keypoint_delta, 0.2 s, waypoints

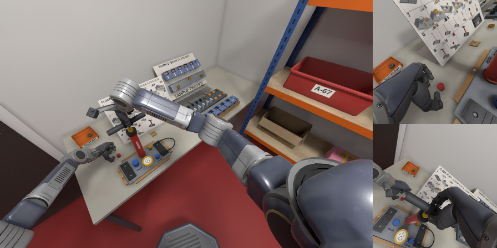R -262 444 413, 0 100 0, -66 0 76, 20, tips 15 28 124, 23 63 126, 6 64 125, -10 43 56, -22 42 51. L -412 716 409, 33 94 8, 23 0 -97, 22, tips 17 -21 106, 17 -72 107, 6 -44 74, -10 -40 66, -21 -39 59. Base. Camera 1500, 0 74 67, 100 0 0

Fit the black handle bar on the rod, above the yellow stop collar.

R501519500490500510509500488t503529489i498482494m500487494r501499500l500500500 L500500500499500504501500496t500500500i500500500m500500500r500500500l500500499 B500500500
